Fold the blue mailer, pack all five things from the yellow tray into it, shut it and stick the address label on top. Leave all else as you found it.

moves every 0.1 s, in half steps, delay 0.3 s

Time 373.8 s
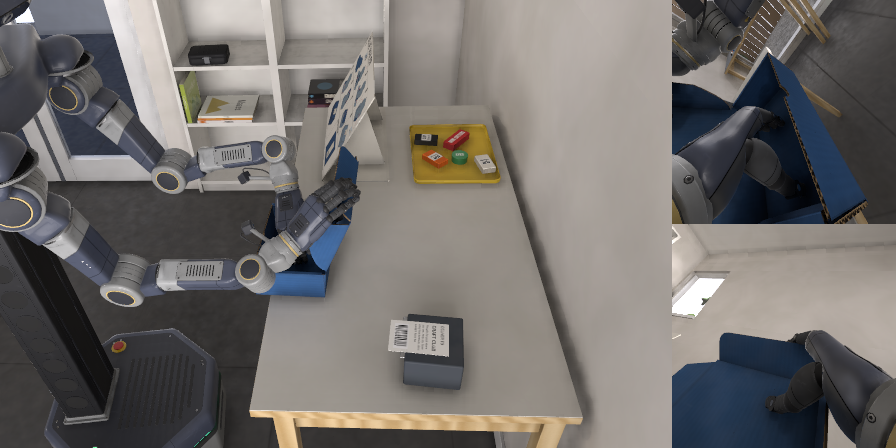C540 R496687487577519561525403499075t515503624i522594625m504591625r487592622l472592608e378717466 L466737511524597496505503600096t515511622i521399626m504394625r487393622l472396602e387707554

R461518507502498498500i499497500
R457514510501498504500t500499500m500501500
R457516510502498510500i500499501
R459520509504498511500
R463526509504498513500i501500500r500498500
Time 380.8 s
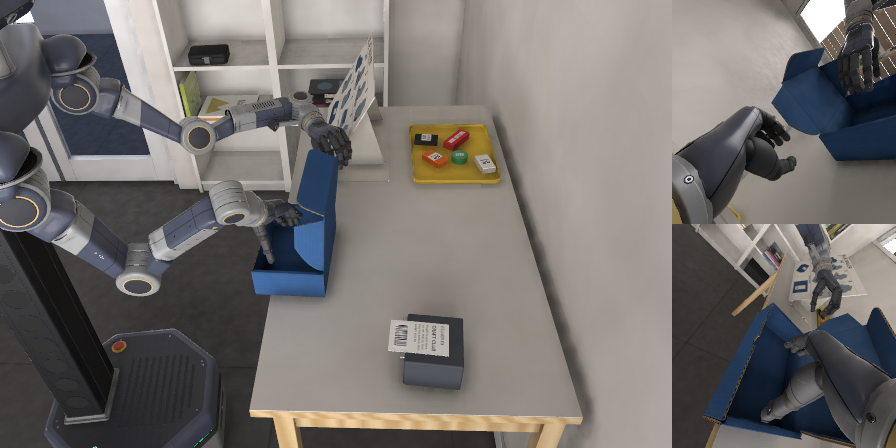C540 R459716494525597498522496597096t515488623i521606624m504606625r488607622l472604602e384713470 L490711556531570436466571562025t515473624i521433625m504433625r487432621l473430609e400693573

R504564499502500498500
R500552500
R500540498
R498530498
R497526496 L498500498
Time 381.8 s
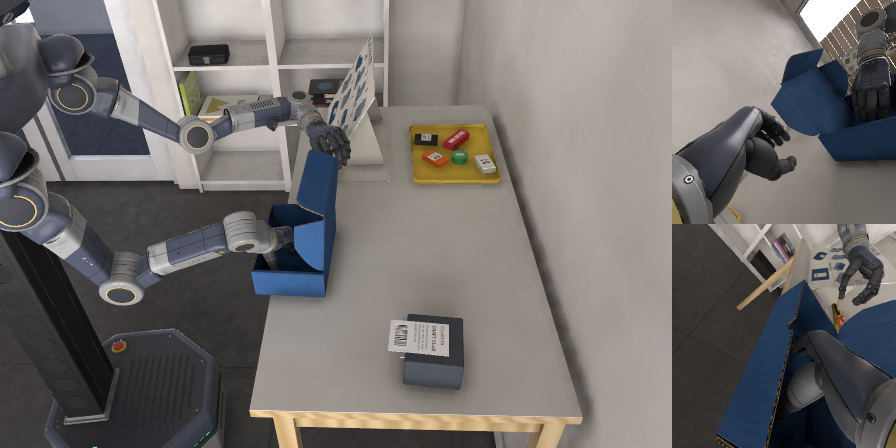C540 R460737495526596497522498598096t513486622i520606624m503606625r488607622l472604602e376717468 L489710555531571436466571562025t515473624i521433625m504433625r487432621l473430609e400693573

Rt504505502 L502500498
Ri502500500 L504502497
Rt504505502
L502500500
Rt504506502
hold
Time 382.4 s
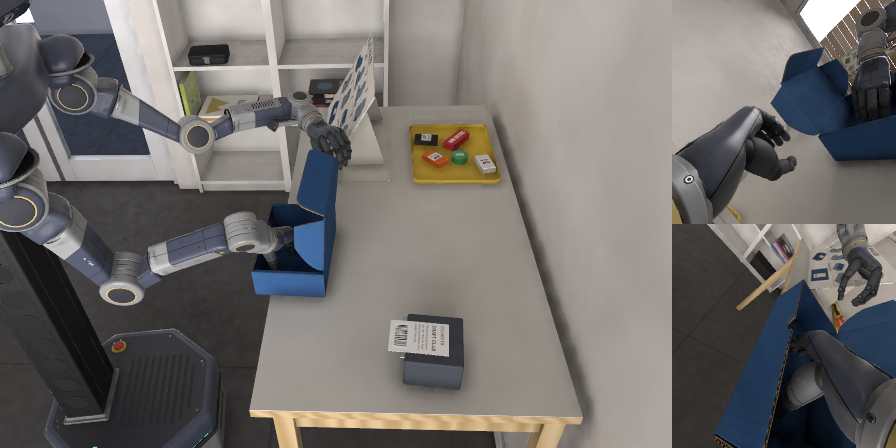C540 R461737495526596497522497598096t514486622i521606624m505606625r488607622l472604602e376717468 L489711555531571436466571562025t515473624i521433625m504433625r487432621l473430609e400692573

Rt504507502m499500500 L515498491495494497500
L539492479490482492500
L538490463490480490500
Rt505508503 L511492449495488493500
L481496452497494496500
Rt505509503 L460498467498494500500
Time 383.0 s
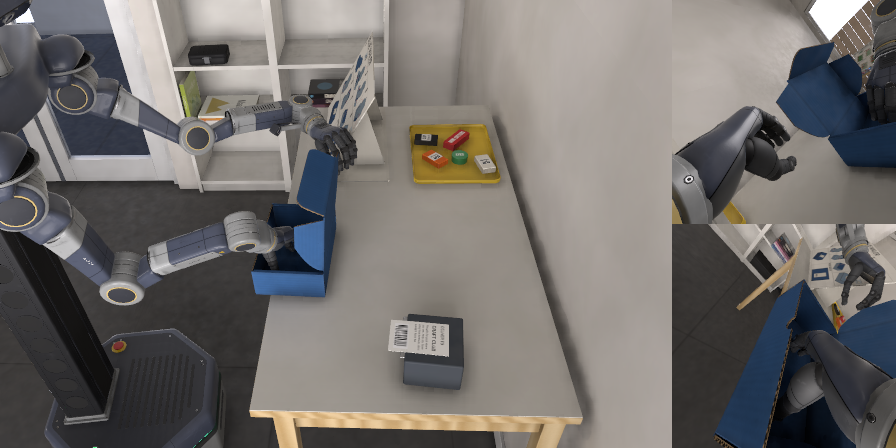C540 R461737495526596496522498598096t514486622i521606624m504607625r488607622l472604602e376717468 L495709553539566436464575556025t515473624i521433625m504433625r487432621l473430609e400693571

L447498477500494500500
Ri502498500 L440498472500492500500i501498501
Ri502497501 L442498461500488500500i501497501
Rt505510503i502496501 L451498450502484500500
Ri502493502 L463500441502476500500i501498500
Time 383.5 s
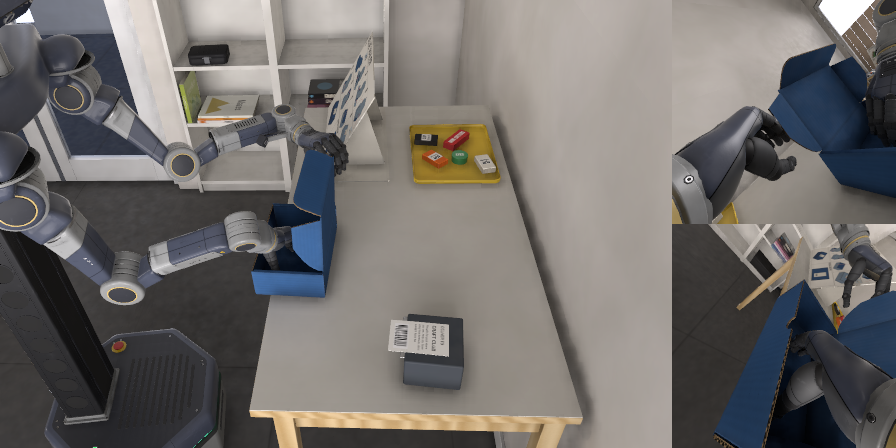C540 R461737495526596496522498598096t515486622i521606624m504607625r488607622l472604602e376717468 L487708544546564438461577551024t515473624i520435625m504433625r487432621l473430609e390705561

L477500437500470500500
Rt505511503i502490503 L491502437500466502500
Ri502489503 L503502438500464502500
Ri502487503m501500500 L519502444500466500500i501497501
Rt505512504i501485504 L534504453500468498500
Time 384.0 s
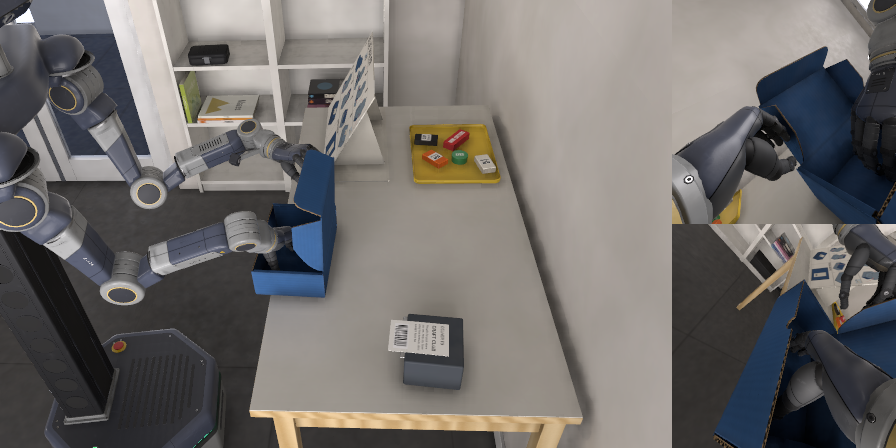C540 R461737495526596496522498598096t515486622i521606623m504606625r488607622l472604602e376717468 L477708531558564450451576541025t515473624i521433625m504433625r487432621l473430609e369718551

Rt505513504i501484504 L548504461502472498500
Rt505514504 L557504468502478500500
Ri502486504 L549504477500486500500i500498500
Rt506515504m499500500 L525502490
hold
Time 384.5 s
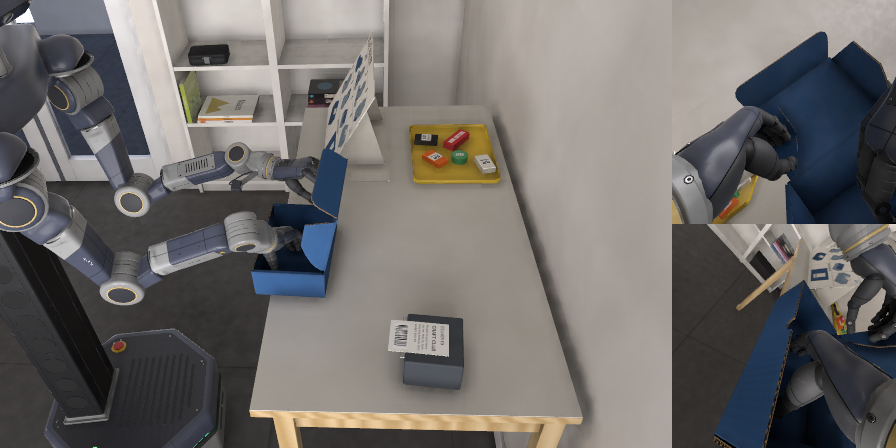C540 R461737495526596497522497598096t515485622i520605624m505606625r488607622l472604602e376717468 L486708520570564469441576526025t515473624i522433626m504433625r487432621l473430609e362719546

Li500496501m500498501
Rt506515504 L490502502m500497501
L471502509500500502500
L450502517503502504500
L435502522503504504500
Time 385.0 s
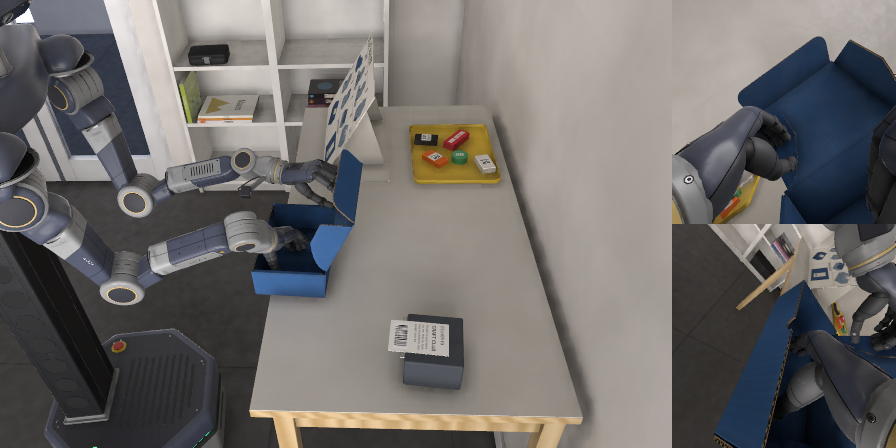C540 R461737495526596497522498598096t515486622i521605625m504606625r488607622l472604602e376717468 L490708518571564472440577523024t515473624i521433625m504434625r487432621l473430609e366718543

Rt505514504 L427502523501504504500i499499500m500501500
L425502525501504504500i499500500
Ri502487503 L443500520i500501500
Rt505513504 L473500509i500502500
L494502501500502502500
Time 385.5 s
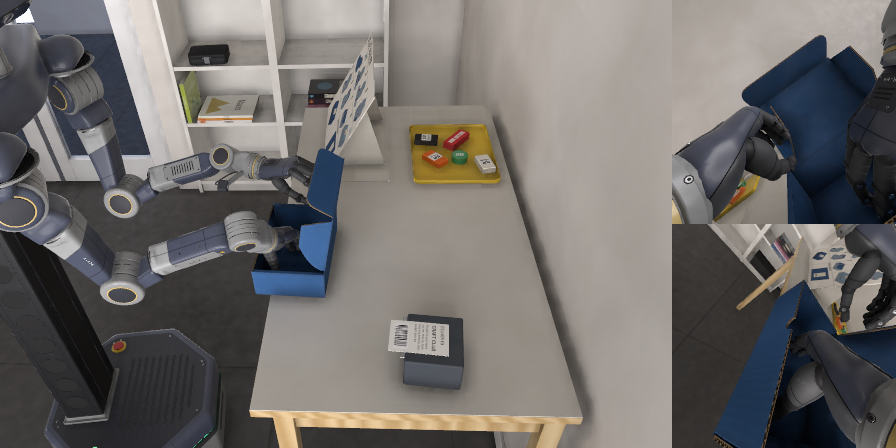C540 R461737495526596497522497598096t515486622i521605625m504606625r488607622l472604602e376717468 L474708523569566471439575525027t515473624i521430626m504432626r487432621l473430609e354722548

hold
Rt506514504i503486503
hold
hold
Rt505515504
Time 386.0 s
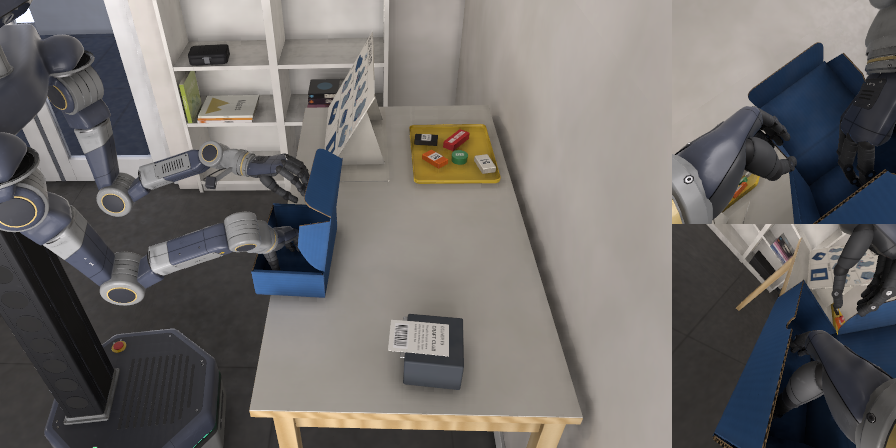C540 R461737495526596497522497598096t515486622i521605624m504606625r488607622l472604602e376717468 L468708525568567471438574526026t515473624i521432626m504433626r487432621l473430609e347723552

R503526493499502504500 L484490511t500508500i500493500m500492500r500492500l500492500
R515524491499506504500 L453470535t500516500i500485500m500485500r500484500l500486500
R528522487498510502500t504516504i500486503 L439464555500496502500m500486500r500488500
R540522485498514502500i498486503 L446470562499488506500r500492500
R550524485498516500500t497516504i498488503 L458482562498480513500l500497500
R556524484498518500500t496515504i498488503 L467494565497474517500
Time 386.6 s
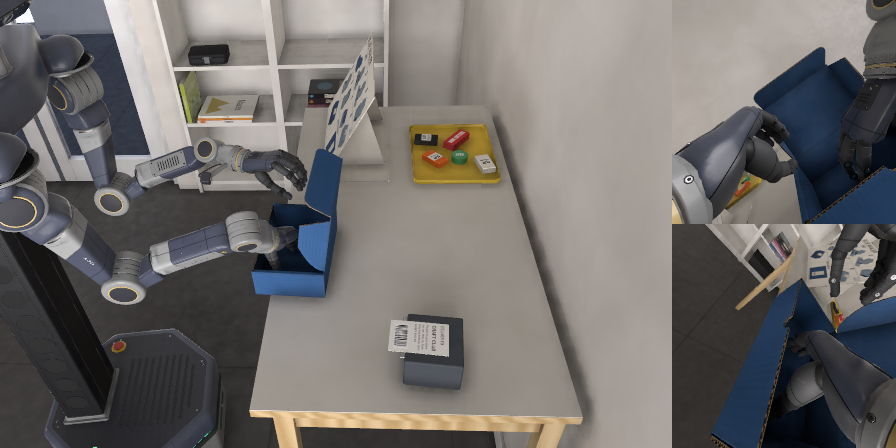C540 R462737495525597497524497597096t518486623i525605624m504606625r488607622l472604602e377717468 L463705529568567471438574526041t515481625i521425626m504425626r487424622l473422609e344723554

R558524482498520500500t495515504i497489503 L471500566497470517500
R558524482500520500500t495514503 L473500566497468517500
R558522482498520500500t495512503i496488502 L473498566499468518500
R558522482498520500500i496490502 L473500566499470518500
R558522482498520500500t498510502i496490502e526480510 L475500565497470517500
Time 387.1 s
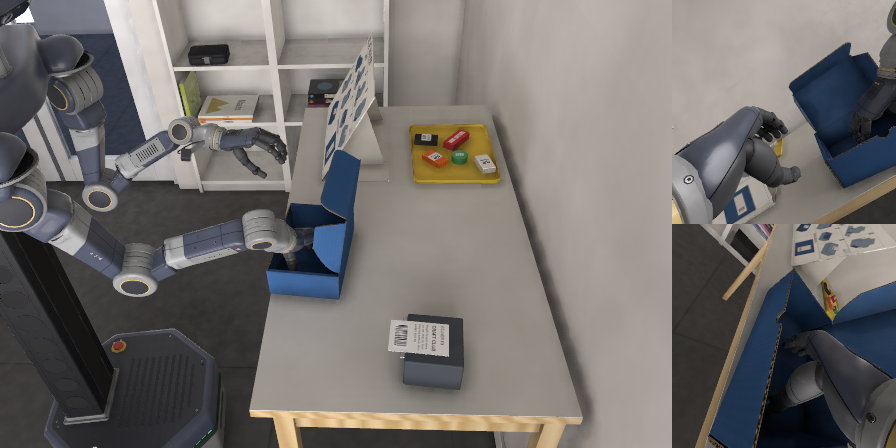C540 R474737492524597493538498593096t519490624i525603625m504606625r488607622l472604602e385713470 L451700547566573482427568511057t515489624i521417626m504417626r487416622l472415609e335723559

R555522480498520500500t499508502i496490502 L473500566497468519500
R556522482498520500500t500507502 L473498566497468519500
R556522482498522500500t501506502 L475498565497468517500
R556520482498522500500t502505502 L475498565499468518500
R554520482498520500500 L473498566499470518500
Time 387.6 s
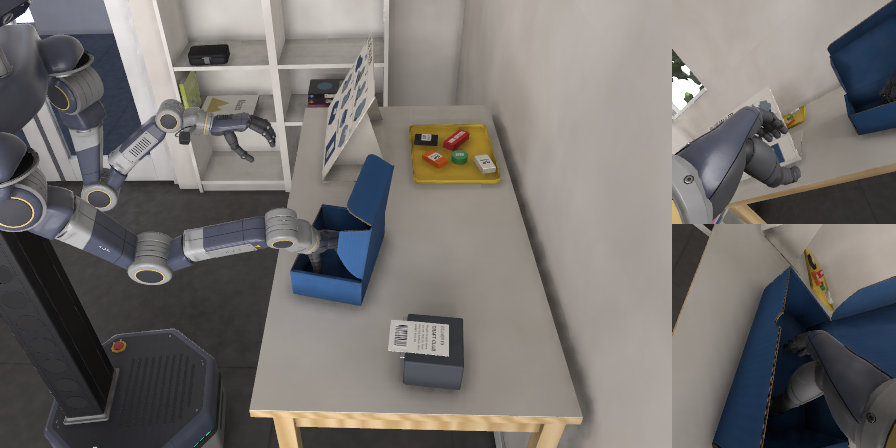C540 R489737489522597489553497585096t513492624i521600626m504606625r488607622l472604602e394707472 L442700566555583498418555486057t515489624i521417626m504417626r487416622l472415609e334723558

R554520482498520500500t503505501i499493501 L473498566497470519500e552496475
R553520480498520502500t503505502 L473500568497468519500e560494471
R542520484498516502500 L475500565497468519500
Rt502506502i499494501 L473498568499470518500
R503520493t502506502i499495501 L473498568499470516500
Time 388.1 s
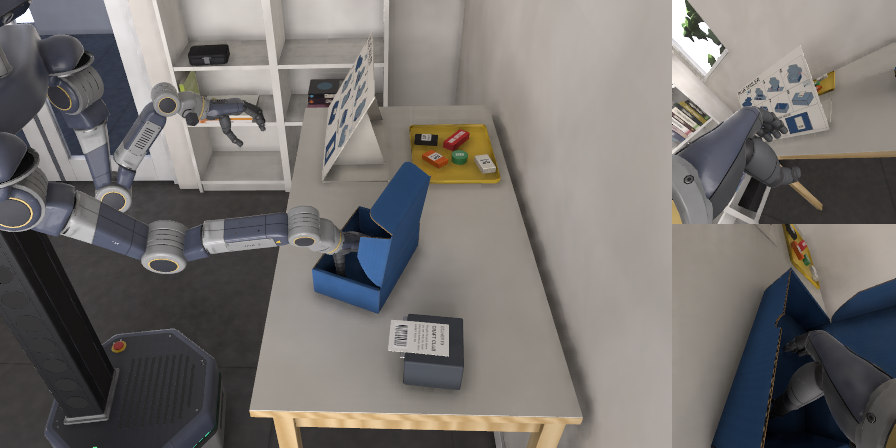C540 R504737486521597486567496574096t513489623i520598626m504606625r488607622l472604602e403699472 L433700586540591510418540459057t515489624i521417626m504417626r487416622l472415609e345723554

Rt502505502i500495501 L473498568497468517500
L478498551498476514500
L490500522
L499500504500496502500
hold
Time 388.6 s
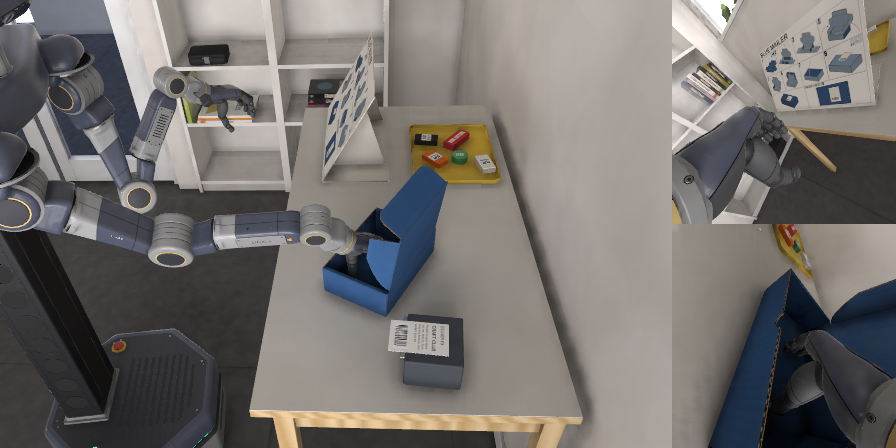C540 R510737485520597485572496569096t515489623i520597626m504606625r488607622l472604602e407694472 L425700605521597516429526435057t515489624i521417626m504417626r487416622l472415609e363719549

hold
R495486495t500506502i501498501m500495500r500495500l500497502
R493452497t500504501i501500499
R494422501t500504500i501503499m500495500l500496502
R489412504t500505501i500502499m500499500r500496500
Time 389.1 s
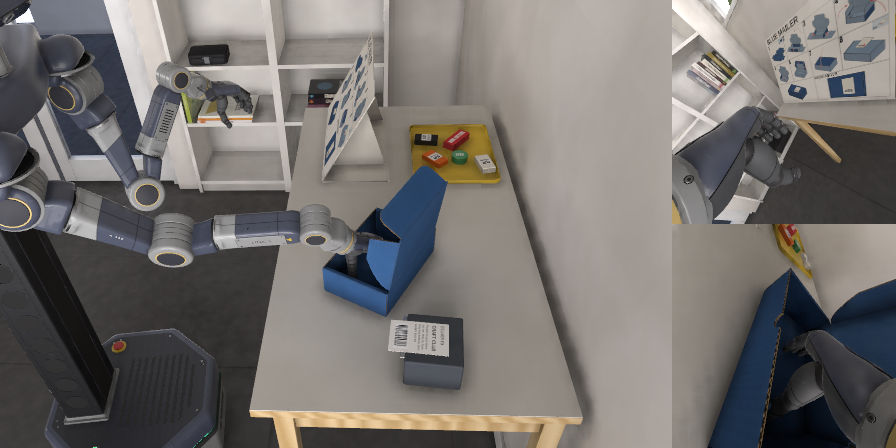C540 R510737485520597485572496569096t515488623i520597626m504606625r488607622l472604602e407694472 L423700608517597516431523431057t515489624i521417626m504417626r487416622l472415609e366718549

R482416503t500520503i500493501m500495500l500498501
R472428503t500501501i500499500m500499500
R440450503t500509501i500494501m500496500e475520521
R409468504t500490497i500505499m501500500l500501500
R395476502t500499500i500500499m500498500l501500500
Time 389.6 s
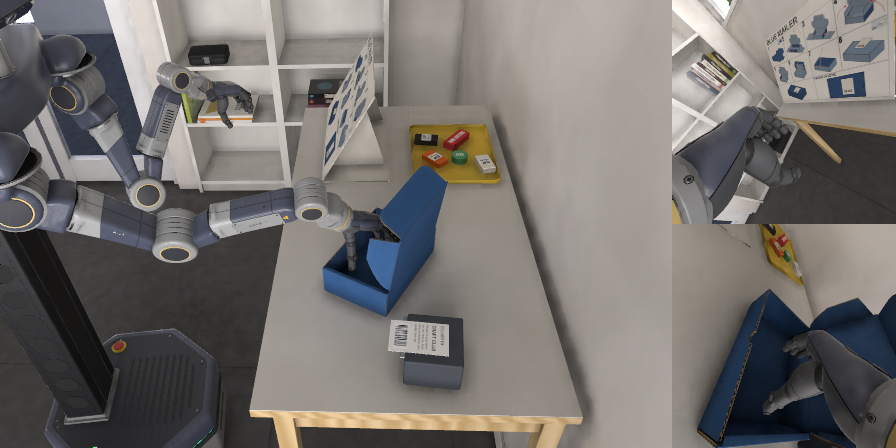C540 R508719485519597484572497569082t515501626i521595626m504600625r488599622l472600605e408692474 L424700608517597516431523431057t515489624i521417626m504417626r487416622l472415609e366718549

R392480499500502500500t500491498i500505499m500501500l500499500
R403484489504504499500
R416490474510508496500i500503500
R437498452514514489500l499503499
R452504437520518484500
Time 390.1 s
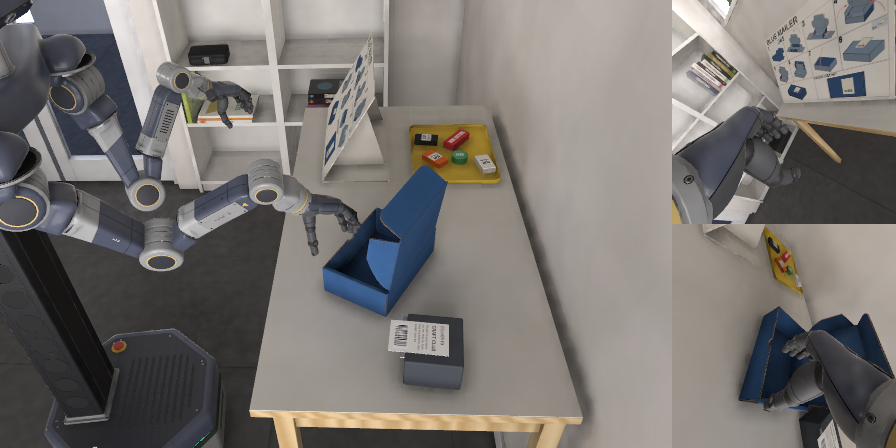C540 R485709486520597484573496568082t515499626i521595626m504597625r488599622l473598605e396703477 L424700608517597516431523431057t515489624i521417626m504417626r487416622l472415609e366718549

R462506425523520482500
R464506423525522481500
R464506423525522481500
R466506423523522480500
R466508423523522480500
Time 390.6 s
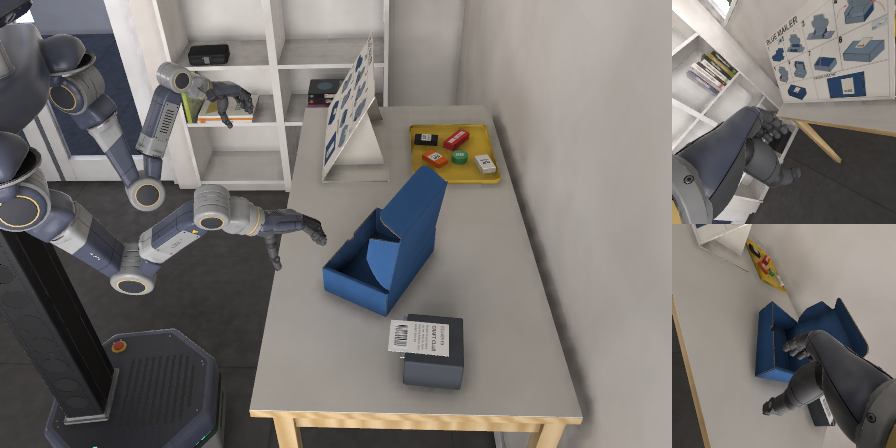C540 R469708473530595495580478556088t515495625i521598626m504598625r488599622l472598605e379715471 L424700608517597516431523431057t515489624i521417626m504417626r487416622l472415609e366718549

R464508425523522480500
R464508425523522480500
R467506431521520482500
R478504457514512489500
R491502485505504495500
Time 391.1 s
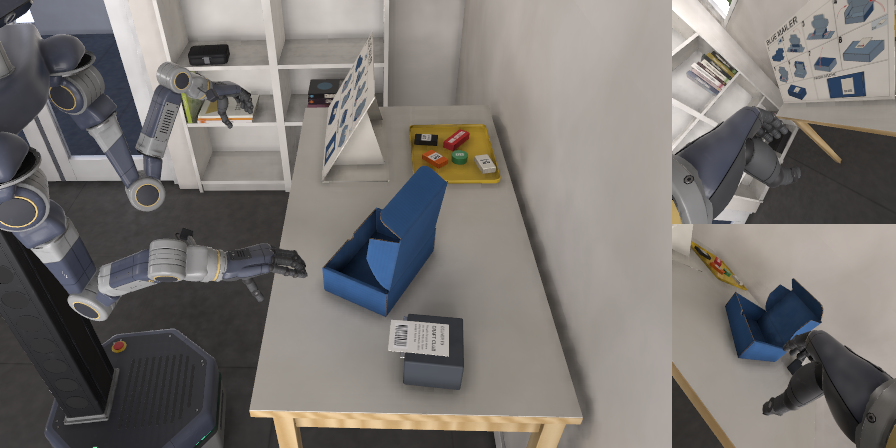C540 R461710453548587508582452531088t515495625i521598626m504598625r488599622l472599605e358722461 L424700608517597516431523431057t515489624i521417626m504417626r487416622l472415609e366718549

hold
R500500502 L498500500
hold
Lt500502500i501496500m500499500r500501500
Lt500509501i501489501m501493501r501516495l501506501
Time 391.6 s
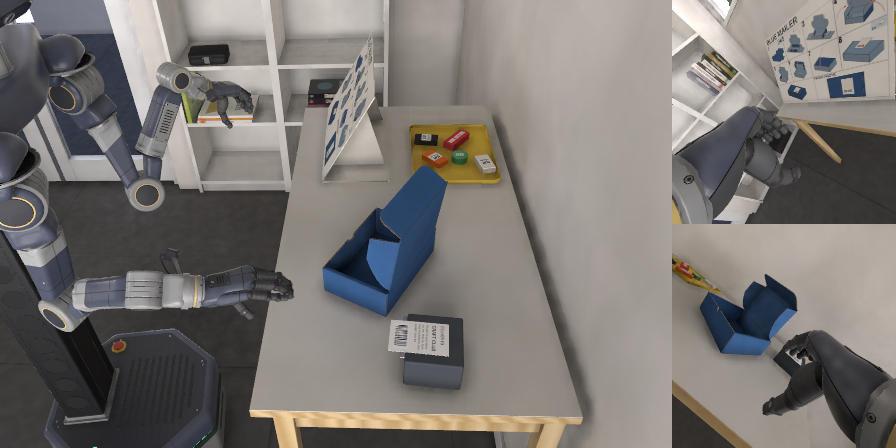C540 R457710443557581512579442518088t515495625i521598626m504598625r488599622l472599605e347723457 L424700608517597516431523431057t515489624i521417626m504417626r487416622l472415609e366718549

Lt500517500i502483500m501485501r502537477l504528494
Lt500519499i502485499m502481500r502538459l507546472
Lt500513498i502489498m502484499r500523453l504536455
Lr501508473l501514460
Lr501501491l500501482
